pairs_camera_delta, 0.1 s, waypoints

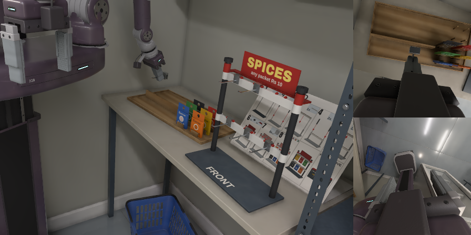R -246 -89 580, -9 91 41, -47 32 -82, 94. L -75 -179 1395, 26 69 68, 66 39 -64, 3. Base. Camera 601, 10 -91 -41

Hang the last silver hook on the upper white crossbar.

R: position x=+0 y=+0 z=+0 rotation rx=+0.0 ry=-0.2 rz=+0.4 | L: position x=+65 y=+4 z=-133 rotation rx=-0.8 ry=+0.4 rz=+0.4 grip=-3 | base forward=+0 left=+0 turn_left=+0.0
